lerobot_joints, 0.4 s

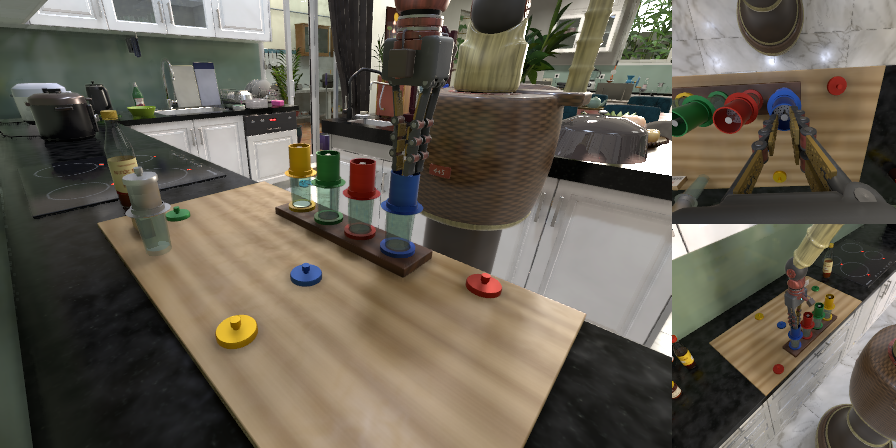R joints -13 9 40 100 0 31 11, 503 106 204, 0 0 -100, -3 100 0, 19. Torso joints 419. Camera 952 423 341, -61 -66 -43, -74 67 1
{"j1.pos": -12.5, "j2.pos": 9.1, "j3.pos": 39.9, "j4.pos": 100.0, "j5.pos": -0.1, "j6.pos": 30.9, "j7.pos": 11.0, "grip.pos": 14, "t1.pos": 419.4}

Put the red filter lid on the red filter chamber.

{"j1.pos": -13.6, "j2.pos": 8.0, "j3.pos": 39.5, "j4.pos": 100.6, "j5.pos": 0.5, "j6.pos": 31.7, "j7.pos": 11.5, "grip.pos": 44, "t1.pos": 419.4}
